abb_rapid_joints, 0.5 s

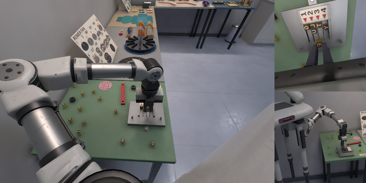R joints -20 108 91 126 75 79 -73, 520 -265 84, -2 1 -100, -51 -86 0, 13. Torso joints 580. Base. Camera 239 -41 572, 60 -35 -72, -51 -86 0
MoveAbsJ [-20.2,108.0,91.3,125.5,74.9,79.0,-73.0], vmax, fine, tool0;
g_MoveTo 13.5;
Set_torso [579.7];
Set_base [0.0,0.0,0.0];

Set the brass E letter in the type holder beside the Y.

MoveAbsJ [-15.1,107.3,92.8,122.3,76.0,78.9,-71.8], vmax, fine, tool0;
g_MoveTo 9.8;
Set_base [-0.1,-0.1,0.0];
